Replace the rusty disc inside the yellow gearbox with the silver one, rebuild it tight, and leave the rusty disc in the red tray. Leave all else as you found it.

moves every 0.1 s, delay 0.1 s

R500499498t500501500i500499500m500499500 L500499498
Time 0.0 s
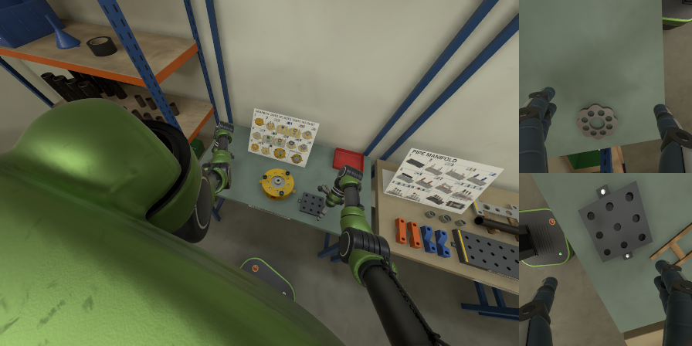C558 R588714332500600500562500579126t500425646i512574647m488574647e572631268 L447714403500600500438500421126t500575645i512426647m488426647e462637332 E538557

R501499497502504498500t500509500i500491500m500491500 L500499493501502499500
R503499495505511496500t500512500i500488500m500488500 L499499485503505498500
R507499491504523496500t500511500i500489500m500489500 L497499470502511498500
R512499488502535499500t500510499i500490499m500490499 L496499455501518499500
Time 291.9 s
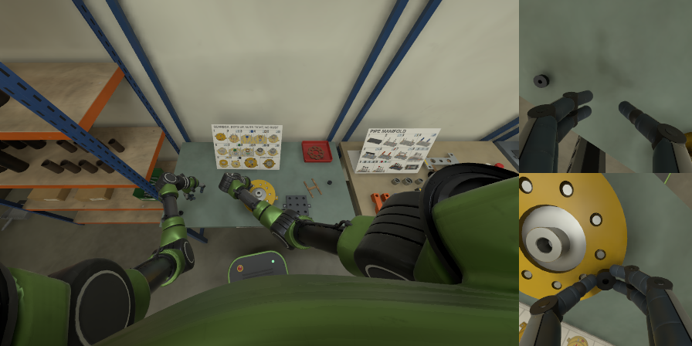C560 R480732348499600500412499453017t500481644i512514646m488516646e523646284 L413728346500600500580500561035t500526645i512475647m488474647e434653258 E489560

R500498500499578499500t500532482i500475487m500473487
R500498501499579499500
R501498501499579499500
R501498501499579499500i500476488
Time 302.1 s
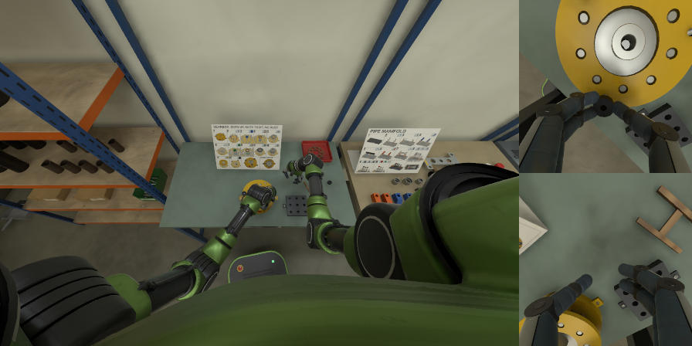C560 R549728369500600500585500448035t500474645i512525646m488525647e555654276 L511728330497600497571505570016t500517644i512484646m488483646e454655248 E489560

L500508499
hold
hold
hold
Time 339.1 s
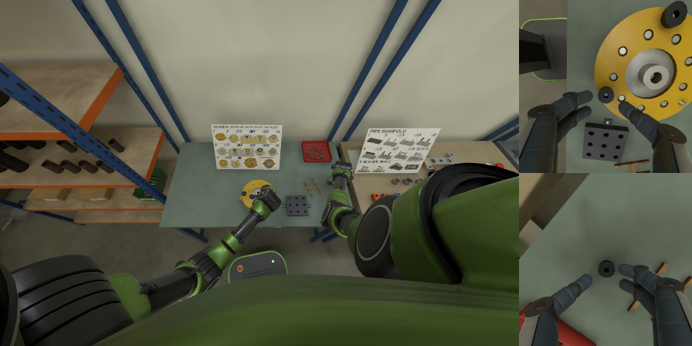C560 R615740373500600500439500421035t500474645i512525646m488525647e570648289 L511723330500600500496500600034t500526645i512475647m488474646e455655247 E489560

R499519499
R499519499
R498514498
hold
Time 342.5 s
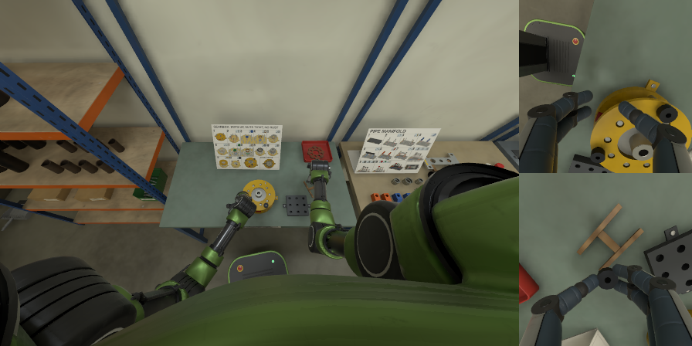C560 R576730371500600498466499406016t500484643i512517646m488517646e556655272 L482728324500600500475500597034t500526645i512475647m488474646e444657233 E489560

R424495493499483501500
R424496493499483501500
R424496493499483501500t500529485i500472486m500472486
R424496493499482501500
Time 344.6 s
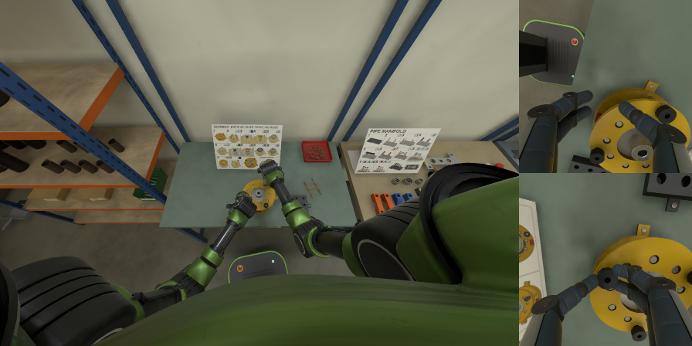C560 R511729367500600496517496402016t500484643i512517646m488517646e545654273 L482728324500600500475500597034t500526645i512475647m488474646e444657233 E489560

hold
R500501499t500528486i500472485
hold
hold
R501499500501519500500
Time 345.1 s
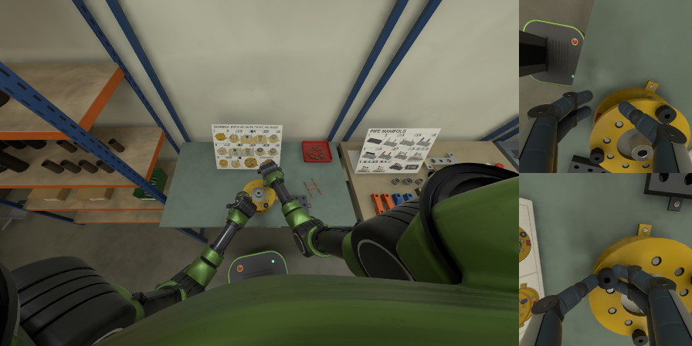C560 R511731367501600495517495402017t500483644i512517646m488516646e545654274 L482728324500600500475500597034t500526645i512475647m488474646e444657233 E489560

R501499499501538500500
R501499499501556500500
R501499499502567499500
R501499499502575498500
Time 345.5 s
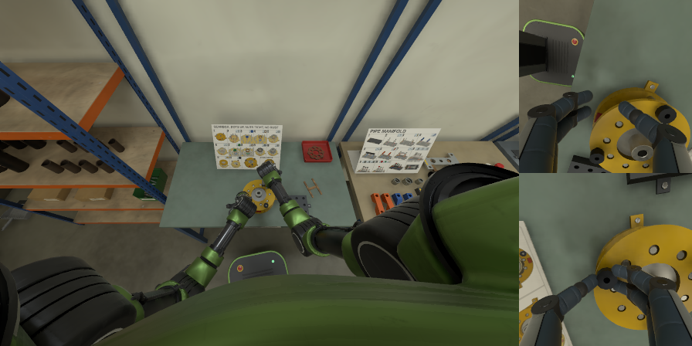C560 R511731366499600495485495401017t500483644i512516645m488516646e544654275 L482728324500600500475500597034t500526645i512475647m488474646e444657233 E489560

R501499499503579498500
R501499499502581497500
R500498498501581497500
R500498498500581497500
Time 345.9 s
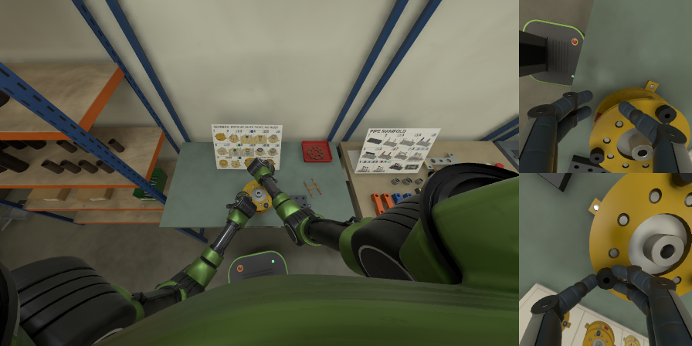C560 R511731366497600500410497456016t500482644i512516645m488515646e535649288 L482728324500600500475500597034t500526645i512475647m488474646e444657233 E489560

R500498499499580498500t500530484m500474487
R500498499498580499500
R500498499498580499500
R500498499498581500500
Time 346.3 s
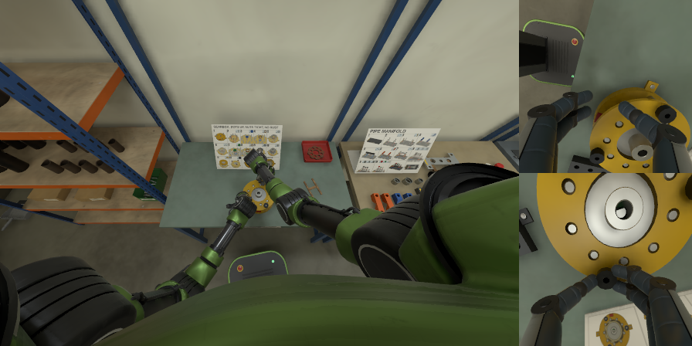C560 R511731366499600501409499542016t500482644i512516645m488515645e530639303 L482728324500600500475500597034t500526645i512475647m488474646e444657233 E489560

R500498499499581500500
R500498499499581501500
R500498499499581501500
R500498499499581502500
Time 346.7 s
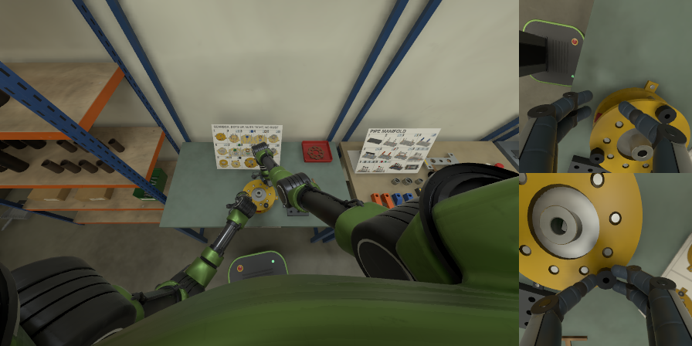C560 R512731366501600502476499597016t500482644i512516645m488515645e534636309 L482728324500600500475500597034t500526645i512475647m488474646e444657233 E489560

R500498499499581502500
R499498500500581502500i500474487m500475488
R499498500500582502500
R499498500500582502500
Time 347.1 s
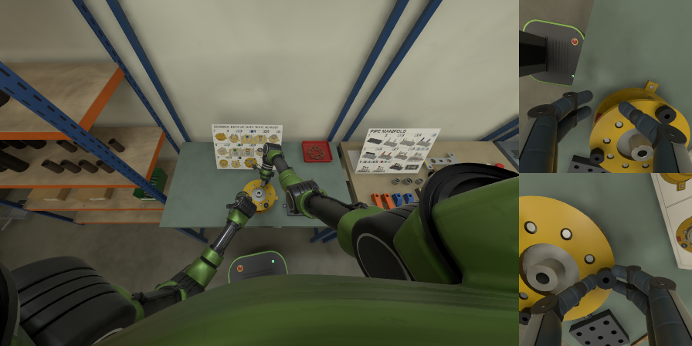C560 R511731366502600501560498580017t500482644i512516645m488515645e542644299 L482728324500600500475500597034t500526645i512475647m488474646e444657233 E489560

R500498500501582502500
R500498500501581502500
R500498500501581502500
R500498500502579502500
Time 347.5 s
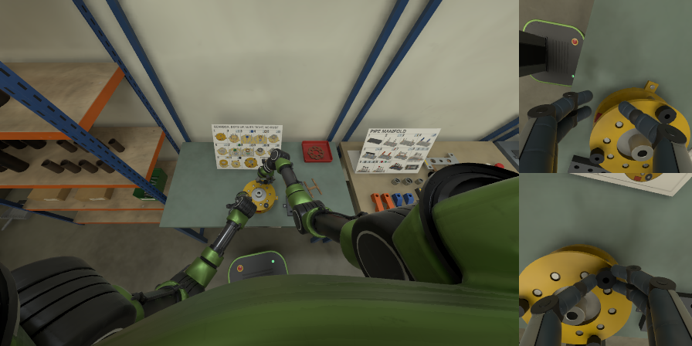C560 R511731366502600499599498513017t500482644i512515645m488515645e546650287 L482728324500600500475500597034t500526645i512475647m488474646e444657233 E489560

R500498500502573502500
R500498500503567501500t500527487i500478490m500479490
R500498500503551501500t500512496i500490497m500491497
R500498500503535501500t500499500i500501500m500501500
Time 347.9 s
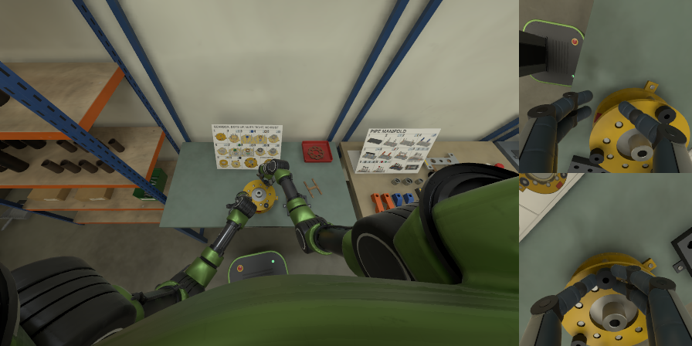C560 R511731366501600498576498436017t500481644i512515645m488515645e547654274 L482728323500600500475500597034t500526645i512475647m488474646e444657233 E489560

R500498500502519501500t500498500i500502500m500502500
Rt500497500i500503500m500502500
Rt500497500i500504500m500503500
Rt500495500i500506500m500507500
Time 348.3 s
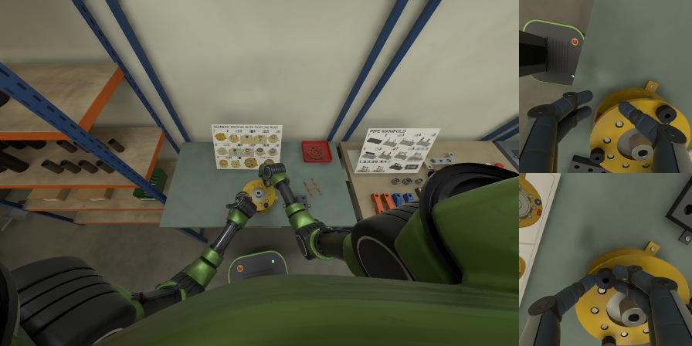C560 R511731366500600500553500415023t500478645i512518645m488518646e547655271 L482728324500600500475500597034t500526645i512475647m488474646e444657233 E489560

Rt500496500i500506501m500508500
Rm500506500
R500499499500493500500t500499501
R501499498500477500500
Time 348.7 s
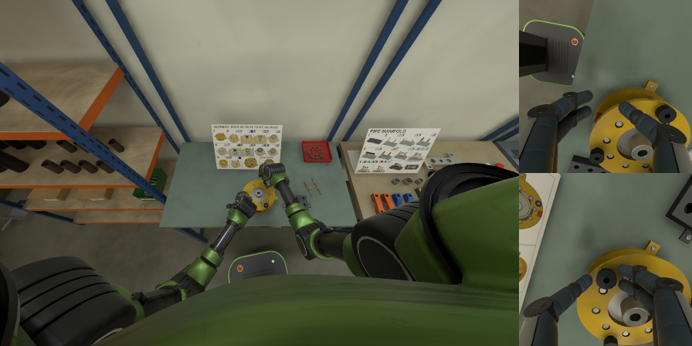C560 R511731366500600500553500415034t500474645i512524646m488525646e547655271 L482728324500600500475500597034t500526645i512475647m488474646e444657233 E489560

R501498499500461500500i500501500
R501497499500446500500
R500496500500434501500
R500496501500426501500
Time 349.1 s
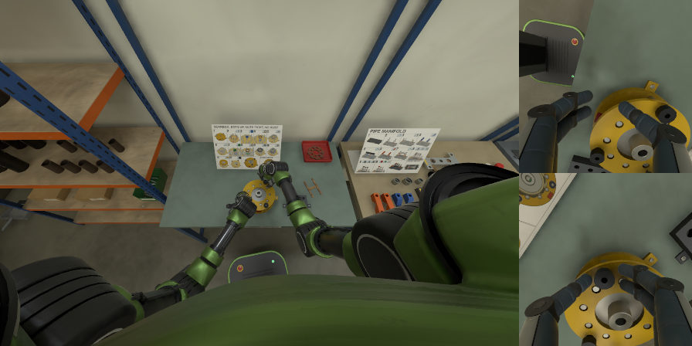C560 R511731366501600499578499438035t500473646i512525646m488526646e547654274 L482728324500600500475500597034t500526645i512475647m488474646e444657233 E489560

R499496501500421502500
R499496501500420502500
R499497500500419501500
R500497499499419501500
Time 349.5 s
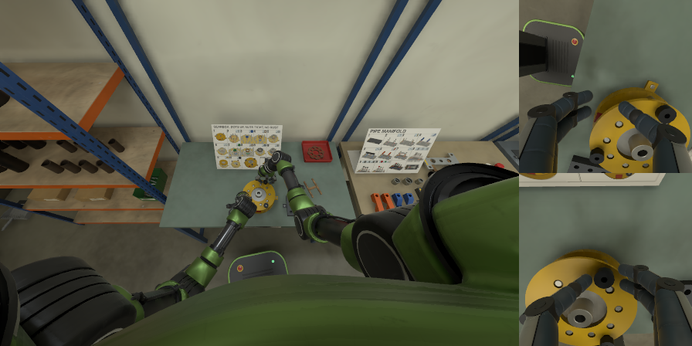C560 R511730366501600501599499517035t500473646i512525646m488526646e546650287 L482728324500600500475500597034t500526645i512475647m488474646e444657233 E489560

R499498498499419500500
R500497498498420499500
R499498498498420499500
R500497498499420499500
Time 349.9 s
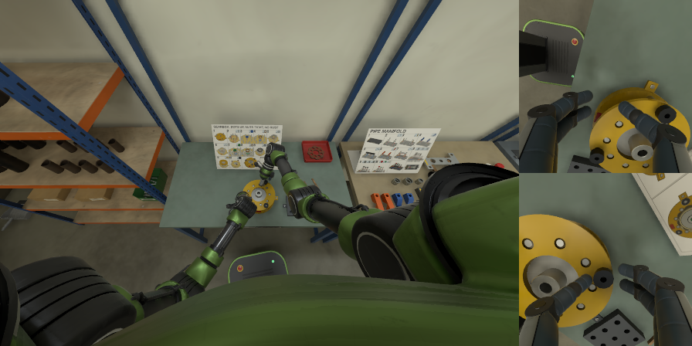C560 R511730366499600502548499588035t500473646i512525646m488526646e540642302 L482728323500600500475500597034t500526645i512475647m488474646e444657233 E489560

R499498497499419499500
R500498497499419498500
R500498497500419498500
R501498498500419498500
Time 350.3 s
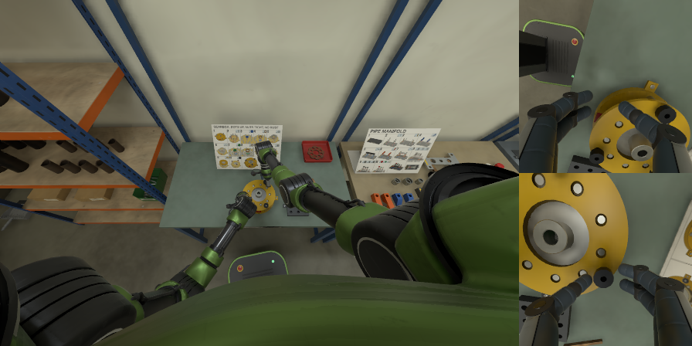C560 R511730366498600501452499588035t500473646i512525646m488526646e531637307 L482728323500600500475500597034t500526645i512475647m488474646e444657232 E489560

R501499498501419498500
R501499499501419498500
R501499498502419498500
R502499499502419498500
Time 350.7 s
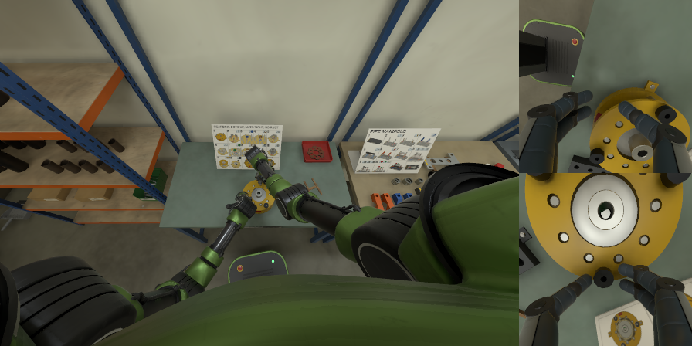C560 R511730366498600499402498517035t500473646i512525646m488526646e532644295 L482728323500600500475500597034t500526645i512475647m488474646e444657233 E489560

R502499499502419498500
R502499499502419499500
R502500499503419499500
R502500499503422500500
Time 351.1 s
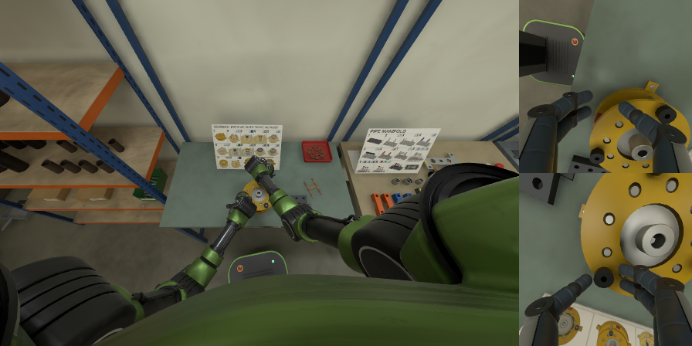C560 R511730366499600497425498434035t500473646i512525646m488526646e539652280 L482728324500600500475500597034t500526645i512475647m488474646e444657233 E489560

R502500500503428500500
R501500501503435501500t500504499i500497500m500498500
R501500502503451501500t500506499i500496500m500496500
R501499502503467501500t500505500i500496500
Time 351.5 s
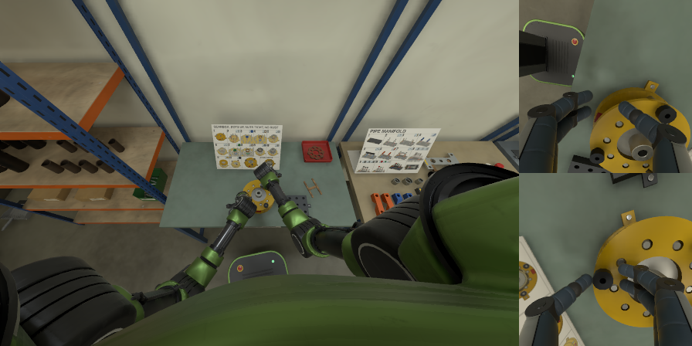C560 R511730365501600497487497401035t500474646i512525646m488526646e544654273 L482728324500600500475500597034t500526645i512475647m488474646e444657233 E489560

Rt500499500i500496500m500496500
R500499500501492501500i500496500m500496500
Ri500496500m500496500
Ri500496500m500496500
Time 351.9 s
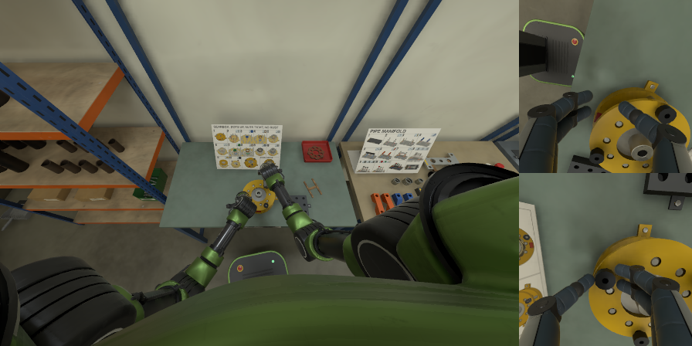C560 R511730366500600500516500401028t500475645i512519646m488520646e546655271 L482728324500600500475500597034t500526645i512475647m488474646e444657233 E489560

Ri500496500m500496500
Ri500496500m500496500
Ri500500501m500496500
R500499499t500503499i500498499m500498499
Rt500515495i500489496m500490496
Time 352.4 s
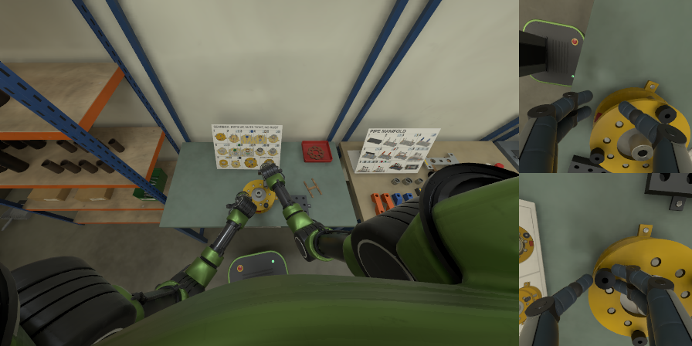C560 R511730366500600500516500401025t500475645i512517647m488517647e546655271 L482728324500600500475500597034t500526645i512475647m488474646e444657233 E489560

Rt500526489i500480491m500481492
R500499500501502500500t500532483i500474487m500474488
R500499499500516500500m500475488
R500499499500533500500i500474487m500474487
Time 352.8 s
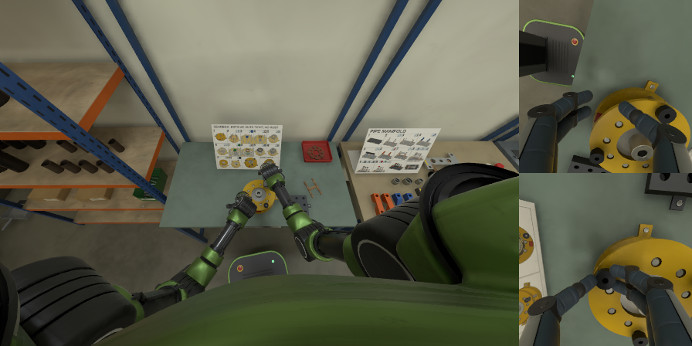C560 R511731366500600500512500401017t500481643i512514646m488515645e546655270 L482728324500600500475500597034t500526645i512475647m488474646e444657233 E489560

R500498499500549500500
R499499499500562499500
R499499499501572499500
R499499500501578499500
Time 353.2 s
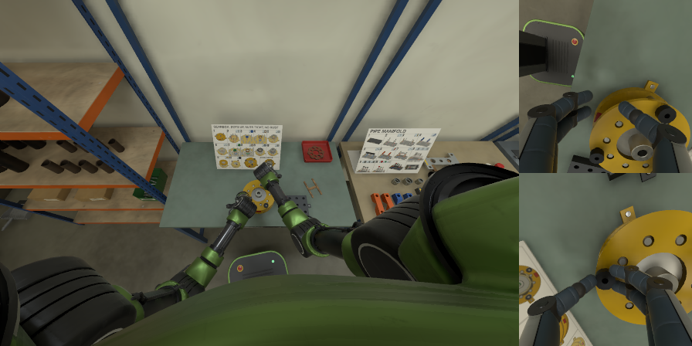C560 R511731366499600498462498407017t500480643i512514646m488514645e543654274 L482728324500600500475500597034t500526645i512475647m488474646e444657233 E489560

R500498500501580498500
R500498500500581498500
R500498500500581498500
R500498500500581499500
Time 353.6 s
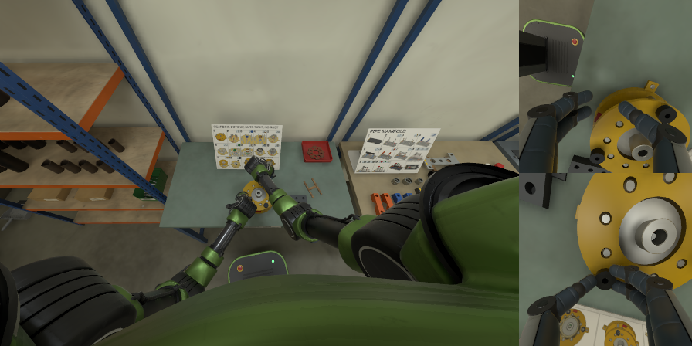C560 R511731366498600500402498481017t500480643i512514646m488514645e533647290 L482728324500600500475500597034t500526645i512475647m488474646e444657233 E489560

R500498500499581499500
R501498500499581499500
R501498500498581499500
R501498500498581500500
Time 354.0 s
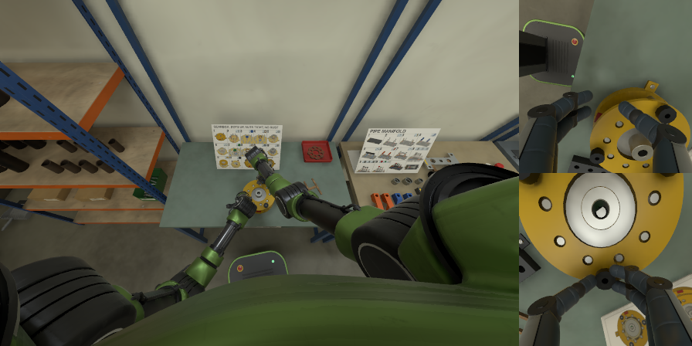C560 R511731366499600502424498565017t500480643i512514646m488514645e530638305 L482728324500600500475500597034t500526645i512475647m488474646e444657233 E489560

R501498500498581500500
R501498500499581501500
R501498500499581501500
R502498499499581501500
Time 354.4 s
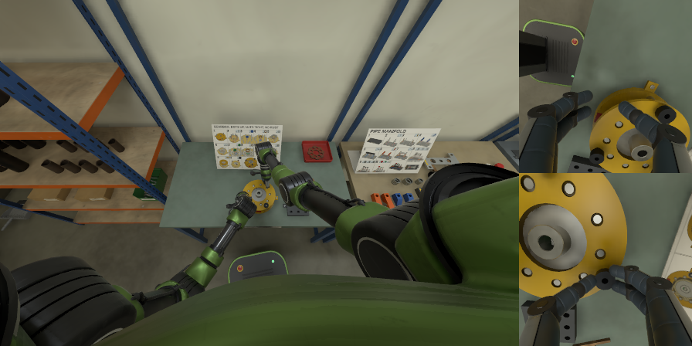C560 R511731366501600502492499600017t500480643i512513646m488514645e533635310 L482728324500600500475500597034t500526645i512475647m488474646e444657233 E489560

R502498499499581502500
R501498499499581502500
R501498499500581502500
R501498499500581502500
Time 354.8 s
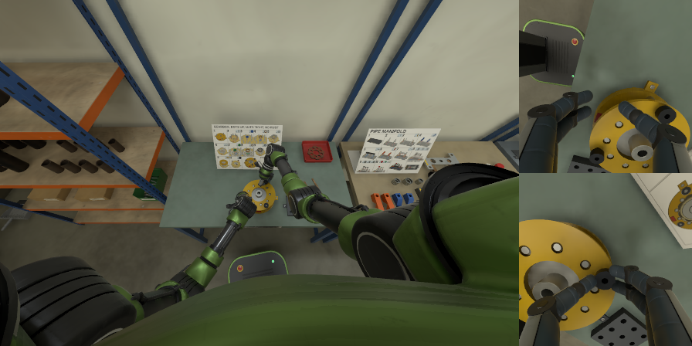C560 R511731366502600501573498569017t500480643i512513646m488514645e541643301 L482728323500600500475500597034t500526645i512475647m488474646e444657233 E489560

R501498498501581502500
R501498498501582502500
R500498498501580502500
R500498498501575502500
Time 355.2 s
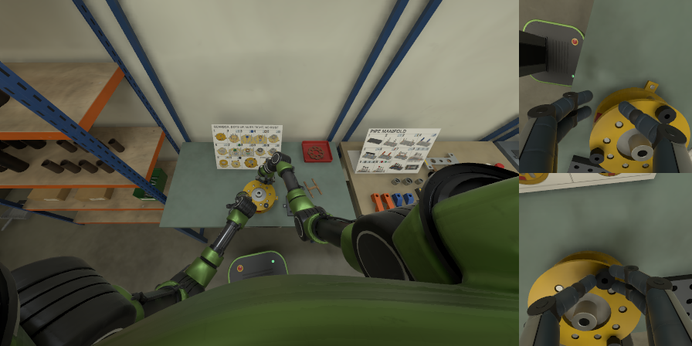C560 R512731366502600499599498486017t500480643i512513646m488514645e546651284 L482728323500600500475500597034t500526645i512475647m488474646e444657233 E489560

R500498498502569502500
R500498499502557502500t500516494i500487495m500487495
R500498499502540501500t500501500i500500501m500499500
R500498499502523501500t500499500i500501500m500501500
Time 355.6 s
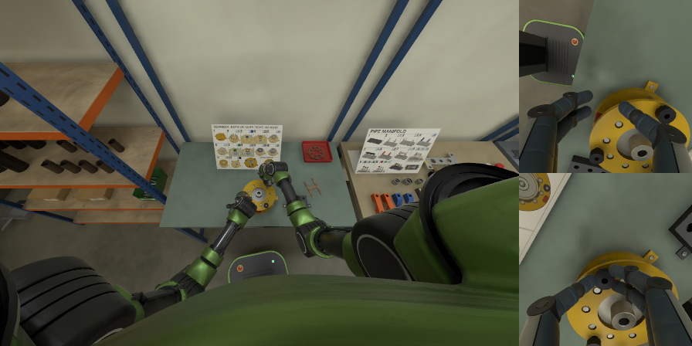C560 R512731366500600499564499423018t500479643i512513646m488514645e547654273 L482728323500600500475500597034t500526645i512475647m488474646e444657233 E489560

R500499500502511500500t500498500i500503500m500503500
R500499500t500497499i500503499m500503499
Ri500504500m500503500
Rt500498500i500503500
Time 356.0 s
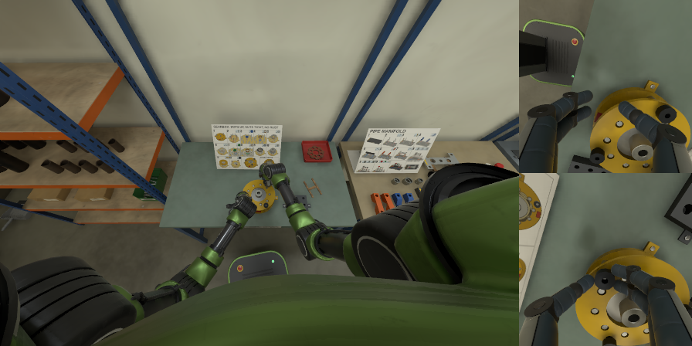C560 R511731366500600500552500415025t500475643i512517646m488518646e547655271 L482728324500600500475500597034t500526645i512475647m488474646e444657233 E489560

Rt500501500m500501500
R500499498500497500500t500502501i500506500m500505500
R500499498500482500500t500500501i500506500m500506500
R500498499500465500500t500499502m500505501
R500497500500450500500t500498501
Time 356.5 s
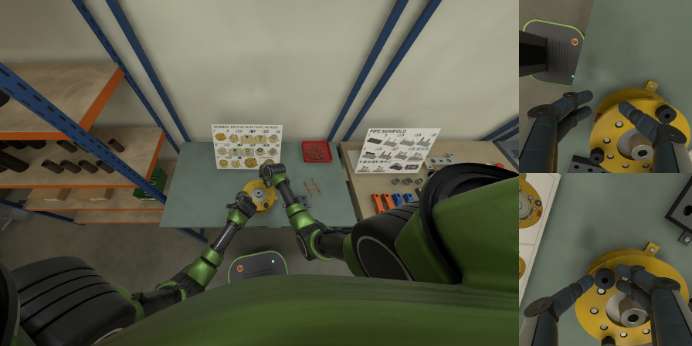C560 R511731366500600500556500417029t500476644i512522646m488522646e547655271 L482728324500600500475500597034t500526645i512475647m488474646e444657233 E489560

R500497500500437500500
R500496501500428501500i500501500m500501500
R499497501500423501500
R499497501500420502500
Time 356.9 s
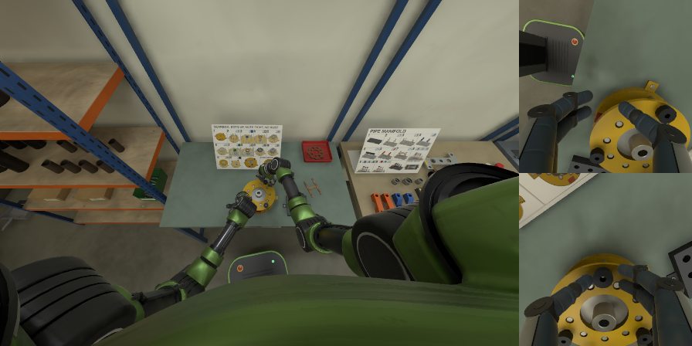C560 R512730366502600500594498467034t500474645i512525646m488525647e547653278 L482728324500600500475500597034t500526645i512475647m488474646e444657233 E489560

R499498500499420501500
R499497500499419501500
R499497499499419500500
R499497499498419500500
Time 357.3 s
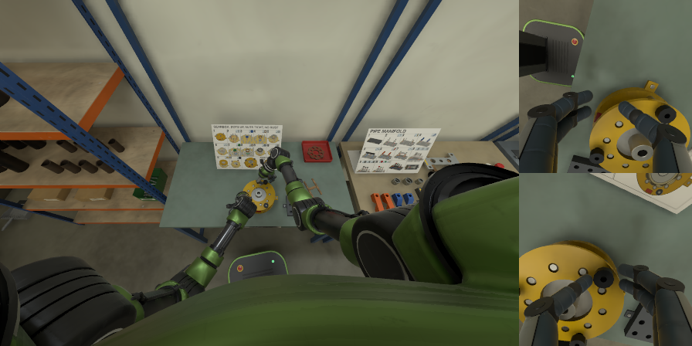C560 R511730366500600502579499561034t500474645i512525646m488525646e543645298 L482728323500600500475500597034t500526645i512475647m488474646e444657233 E489560

R499498498498420499500t500499500
R499498498498420499500
R499498497499420499500
R500498497499419498500
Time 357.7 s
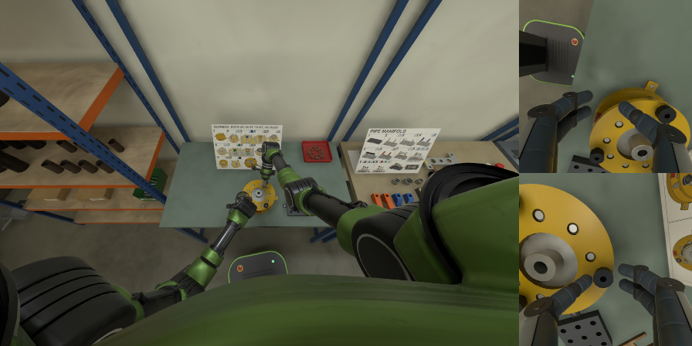C560 R511730366499600501502499600035t500473645i512525646m488525646e535636309 L482728323500600500475500597034t500526645i512475647m488474646e444657233 E489560

R500498497500419498500
R501498498500419498500
R501498498501419498500
R501499498501419498500
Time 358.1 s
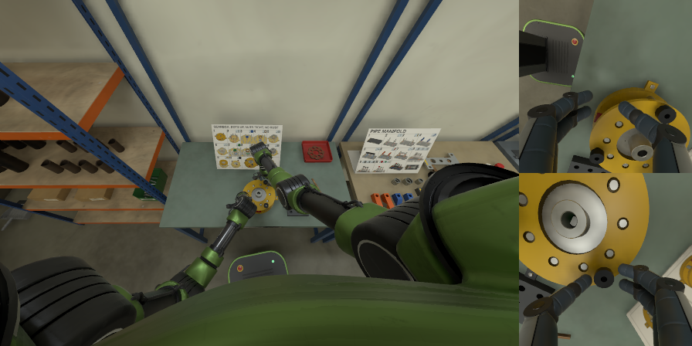C560 R511730366498600500423498564035t500473645i512525646m488525646e530639303 L482728323500600500475500597034t500526645i512475647m488474646e444657233 E489560

R501499498501419498500
R502499499502419498500
R502498499502419498500
R502499499502419499500
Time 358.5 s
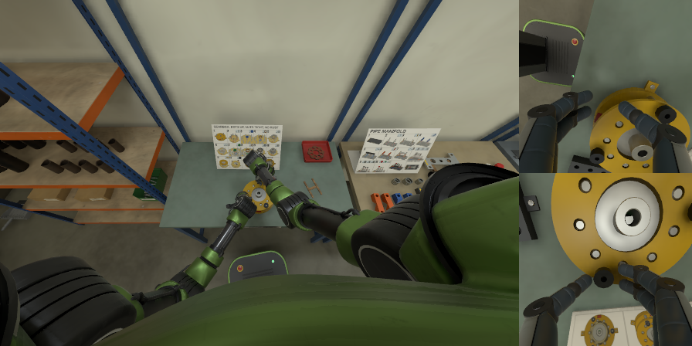C560 R511730366498600499400498491035t500473645i512525646m488525646e533646292 L482728323500600500475500597034t500526645i512475647m488474646e444657233 E489560

R502499499502419499500
R502500500503420500500
R501501500503426500500
R501501501503431501500
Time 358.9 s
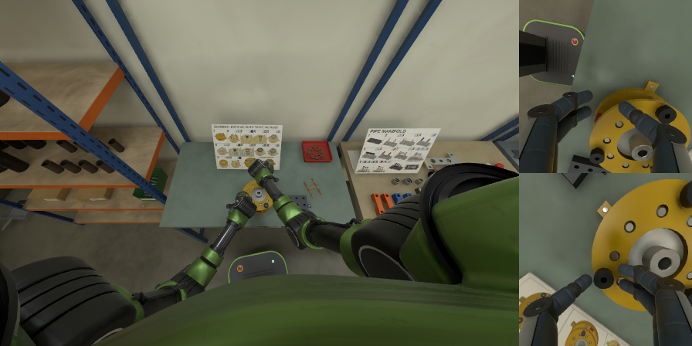C560 R511730365500600497454497411035t500473645i512525646m488525646e542654275 L482728324500600500475500597034t500526645i512475647m488474646e444657233 E489560

R501500502504445501500t500504500i500496500m500495500
R501499502504462501500
R500498501503479501500
Rt500504500i500496500m500495500
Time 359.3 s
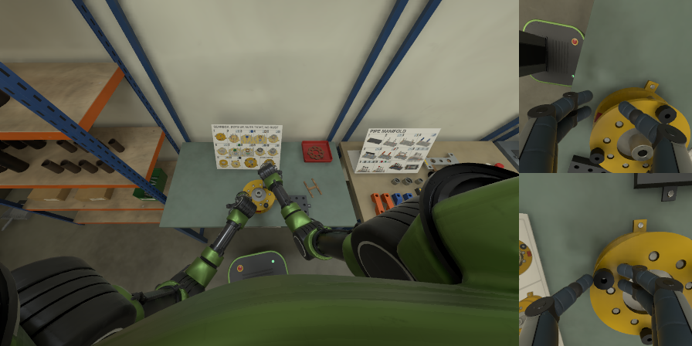C560 R511731366500600499507499400030t500476645i512523646m488522646e545655271 L482728324500600500475500597034t500526645i512475647m488474646e444657233 E489560

Rt500504500i500496500m500495500
hold
R500500499500499500500t500499500i500496500m500495500
Ri500496500m500499500
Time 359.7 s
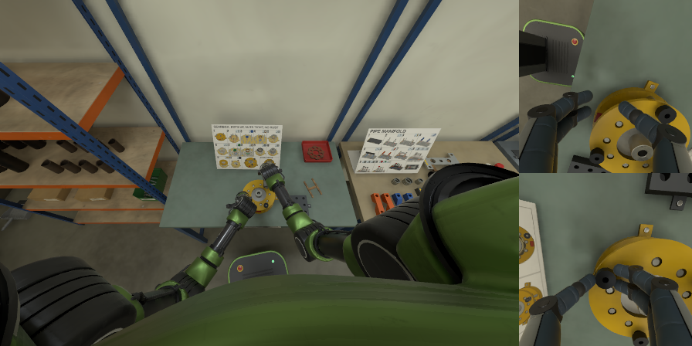C560 R511731366500600500516500401022t500479645i512519646m488518647e546655270 L482728324500600500475500597034t500526645i512475647m488474646e444657233 E489560

hold
Ri500501500m500499499
R500499499500504500500t500515495i500490497m500488496
R500499499500520500500t500528487i500480491m500478490
